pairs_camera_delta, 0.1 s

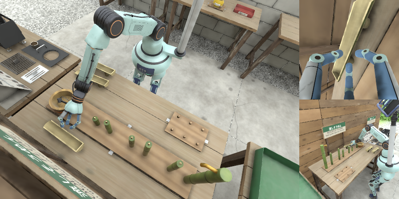R -466 144 804, -43 89 14, 46 9 88, 34, tips 0 -25 147, 22 13 147, -21 12 147. Base. Camera 891, 11 -53 -84

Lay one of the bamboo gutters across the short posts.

position x=-1 y=+4 z=+0 rotation rx=+3.5 ry=-6.9 rz=-2.1 thumb thumb_x=+0 thumb_y=+0 thumb_z=+0 index index_x=+0 index_y=+0 index_z=+1 middle middle_x=+0 middle_y=+0 middle_z=+0 | base forward=+0 left=+0 turn_left=+0.0
